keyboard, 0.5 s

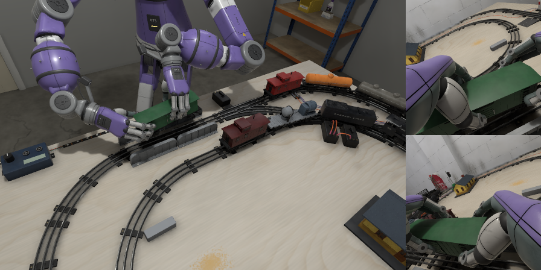R -137 532 590, 75 44 50, 58 -9 -81, 57, tips 15 9 125, 21 81 125, 3 81 125, -13 80 122. L -68 524 637, -14 98 -17, -51 8 86, 47, tips 14 -15 124, 21 -77 125, 4 -76 125, -12 -76 122. Camera 642, 5 70 72, 100 -7 0

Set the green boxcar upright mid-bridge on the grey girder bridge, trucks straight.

R> a9 f2 s6 z7 thumb 0 -1 0 index 0 3 0 middle 1 4 0 ring 0 2 0 L> f1 x15
